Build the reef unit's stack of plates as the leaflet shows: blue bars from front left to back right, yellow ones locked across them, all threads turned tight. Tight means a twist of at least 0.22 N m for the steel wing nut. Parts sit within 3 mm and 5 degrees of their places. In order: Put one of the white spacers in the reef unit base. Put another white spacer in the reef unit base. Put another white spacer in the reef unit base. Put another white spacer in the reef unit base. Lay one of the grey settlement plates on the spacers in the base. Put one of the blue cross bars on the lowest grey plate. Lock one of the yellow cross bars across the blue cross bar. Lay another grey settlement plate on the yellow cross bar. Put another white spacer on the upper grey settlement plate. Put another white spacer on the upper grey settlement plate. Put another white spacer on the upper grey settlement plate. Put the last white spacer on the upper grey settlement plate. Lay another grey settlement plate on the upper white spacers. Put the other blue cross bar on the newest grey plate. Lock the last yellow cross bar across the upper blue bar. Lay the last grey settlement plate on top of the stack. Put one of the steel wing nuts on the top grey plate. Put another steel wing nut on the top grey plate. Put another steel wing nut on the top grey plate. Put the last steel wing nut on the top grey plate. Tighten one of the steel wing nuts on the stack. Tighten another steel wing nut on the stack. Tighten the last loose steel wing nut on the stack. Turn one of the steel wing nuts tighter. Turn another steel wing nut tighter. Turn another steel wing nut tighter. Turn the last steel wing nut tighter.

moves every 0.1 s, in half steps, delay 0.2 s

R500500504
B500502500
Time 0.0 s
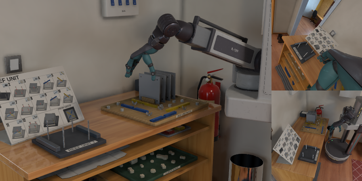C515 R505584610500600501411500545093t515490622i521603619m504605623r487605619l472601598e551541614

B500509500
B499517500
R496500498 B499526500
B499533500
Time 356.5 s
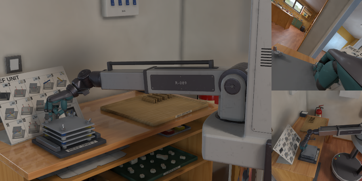C515 R411635628474594479412468465000t522546580i518552620m506536587r491531578l482529564e473591637

R487500487
hold
Ri499503501
hold
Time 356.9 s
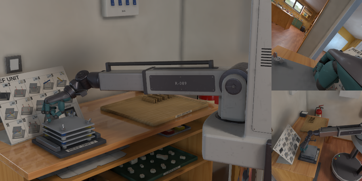C515 R409635624475594478412468465000t522546580i519547618m506536587r491531578l482529564e471591633

R498500500
R488502497
R476502496
R473502506i500503501
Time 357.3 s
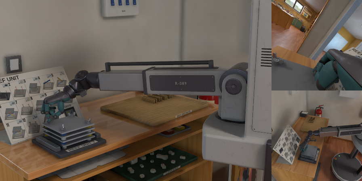C515 R409635623474594478412468465000t522546580i518546617m506536587r491531578l482529564e471591633

R477500518
R486500531
R499500536
R514500533
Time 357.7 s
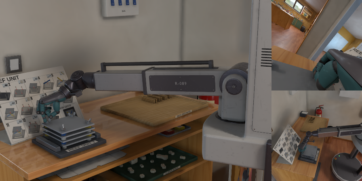C515 R404635624475594478412468465000t522546580i519545617m506536587r491531578l482529564e465591634

R524500526
R531500514
R536500505
R533500490
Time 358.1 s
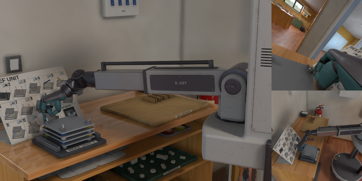C515 R405635630475594478412468465000t522546580i518552619m506536587r491531578l482529564e467591640

R526500478
R512500469i500497499
R498500468
R486500471
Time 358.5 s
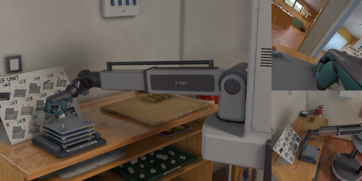C515 R411635629474594479412468465000t522546580i518551619m506536587r491531578l482529564e473591638

R478502478
R471502492
R470500504i500502501
R475500518
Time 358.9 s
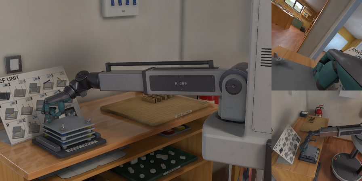C515 R409635623474594478412468465000t522546580i518546617m506536587r491531578l482529564e470591633

R484500529
R495500534
R509500535
R522500528
